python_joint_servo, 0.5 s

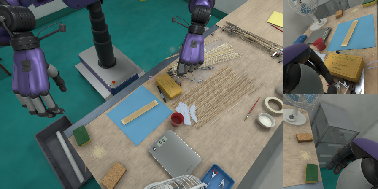R joints 64 74 -39 121 58 -98 74, 692 -608 230, 3 9 -100, 79 -62 -3, 88, tips 26 25 218, 37 139 219, 7 139 219, -22 140 212, -48 143 191. L joints 95 28 -95 83 92 -44 4, 873 43 65, -5 -9 -99, -63 78 -4, 0, tips 29 -65 195, 31 -99 198, 11 -78 109, -17 -75 98, -39 -73 89. Torso joints 354. Camera 1225 -600 866, -40 37 -84, 67 74 0
right.servo_j([1.109, 1.299, -0.680, 2.109, 1.015, -1.711, 1.294])
right.gripper.move(0.088)
right.move_thumb(0.026, 0.025, 0.218)
right.move_index(0.037, 0.139, 0.219)
right.move_middle(0.007, 0.139, 0.219)
right.move_ring(-0.022, 0.140, 0.212)
right.move_little(-0.048, 0.143, 0.191)
left.servo_j([1.649, 0.487, -1.666, 1.441, 1.606, -0.769, 0.074])
left.gripper.move(0.000)
left.move_thumb(0.029, -0.065, 0.195)
left.move_index(0.031, -0.099, 0.198)
left.move_middle(0.011, -0.078, 0.109)
left.move_ring(-0.017, -0.075, 0.098)
left.move_little(-0.039, -0.073, 0.089)
torso.move(0.354)

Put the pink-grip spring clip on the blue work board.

left.servo_j([1.674, 0.418, -1.683, 1.430, 1.577, -0.767, 0.155])
left.move_thumb(0.028, -0.070, 0.194)
left.move_index(0.032, -0.094, 0.196)
left.move_middle(0.011, -0.079, 0.109)
left.move_ring(-0.018, -0.075, 0.097)
left.move_little(-0.037, -0.072, 0.089)
